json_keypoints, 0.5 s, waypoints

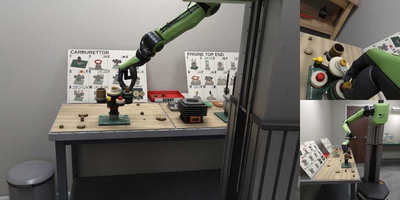R 289 -407 148, 0 -1 -100, 91 -41 1, 9, tips 14 34 124, 23 59 125, 6 57 123, -10 41 63. Base. Camera 220 719 414, -2 -96 -27, -100 1 4
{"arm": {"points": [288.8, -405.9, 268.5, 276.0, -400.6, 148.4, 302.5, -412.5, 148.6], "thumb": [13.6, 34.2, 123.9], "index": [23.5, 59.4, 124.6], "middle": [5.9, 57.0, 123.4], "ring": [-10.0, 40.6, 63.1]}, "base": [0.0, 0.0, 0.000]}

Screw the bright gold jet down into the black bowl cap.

{"arm": {"points": [291.8, -412.0, 268.1, 289.9, -396.6, 148.7, 292.4, -416.5, 147.8], "thumb": [17.0, 50.6, 118.8], "index": [22.5, 51.6, 122.7], "middle": [5.9, 54.3, 122.4], "ring": [-10.0, 41.1, 57.9]}}
